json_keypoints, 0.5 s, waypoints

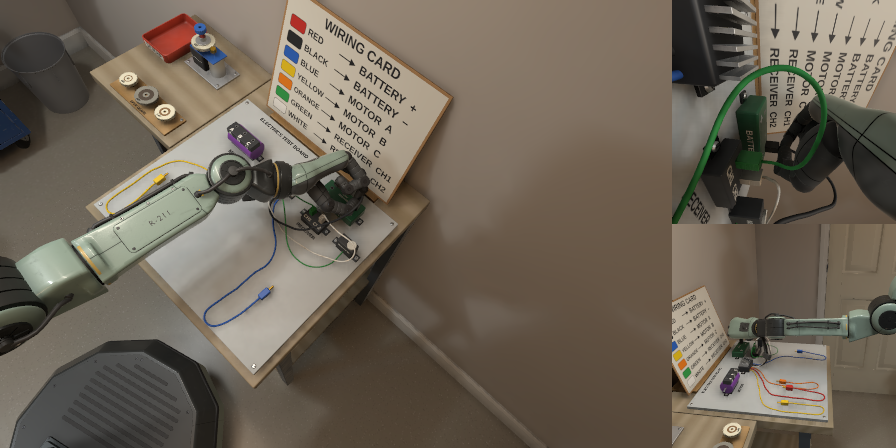R 689 -365 54, 3 -86 -51, 97 -9 21, 0, tips 23 48 128, 25 61 130, 8 54 76, -14 52 67. Base. Camera 315 -431 717, 42 12 -90, 45 -89 9
{"arm": {"points": [685.6, -261.4, 115.5, 679.4, -363.8, 52.4, 698.9, -365.6, 56.6], "thumb": [22.8, 47.9, 127.7], "index": [25.5, 61.1, 129.5], "middle": [8.4, 54.3, 75.7], "ring": [-13.8, 51.8, 67.2]}, "base": [0.0, 0.0, 0.000]}

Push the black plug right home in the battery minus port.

{"arm": {"points": [686.5, -261.1, 117.9, 672.1, -362.7, 53.4, 705.7, -365.9, 60.1], "thumb": [22.6, 31.8, 130.0], "index": [23.3, 80.8, 130.6], "middle": [8.4, 52.5, 84.3], "ring": [-13.7, 48.5, 80.3]}}
